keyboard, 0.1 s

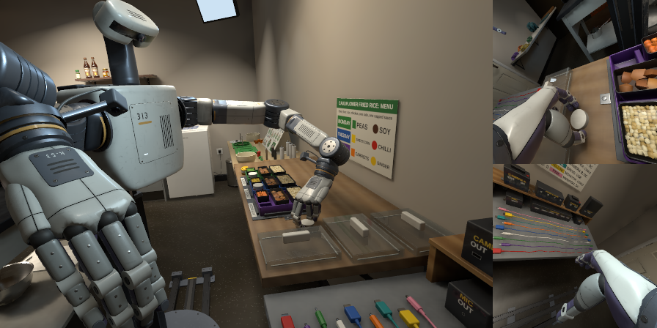R -141 170 214, 0 100 0, 83 0 -55, 96, tips 15 -12 123, 21 106 124, 4 106 125, -13 107 122, -28 104 102. L 157 383 696, 0 100 0, 81 0 59, 48, tips 15 -15 125, 24 -78 125, 6 -78 125, -10 -40 66, -21 -39 60. Base. Camera 400, -2 27 96, 100 7 0

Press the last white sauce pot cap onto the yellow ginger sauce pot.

L> x8 thumb 0 -2 0 index 0 2 0 middle 0 2 0
